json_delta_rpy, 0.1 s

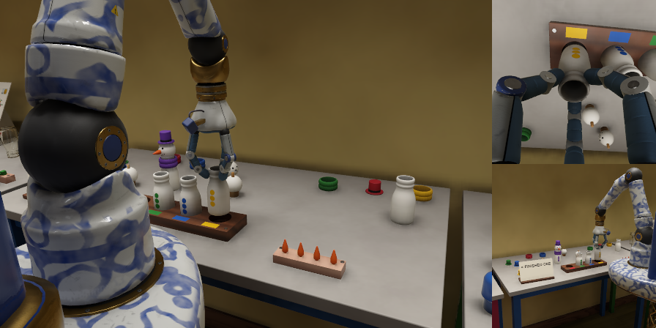R 408 -87 130, -1 0 -100, 73 69 -1, 28, tips 0 -21 146, 19 11 146, -20 12 146. Base. Camera -333 -240 392, 94 12 -31, 11 -99 -4

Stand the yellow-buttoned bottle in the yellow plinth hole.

{"arm": {"position": {"x": 0.8, "y": 0.0, "z": -2.4}, "rotation": {"roll": -0.5, "pitch": -0.1, "yaw": -0.5}, "grip": 0.09}}
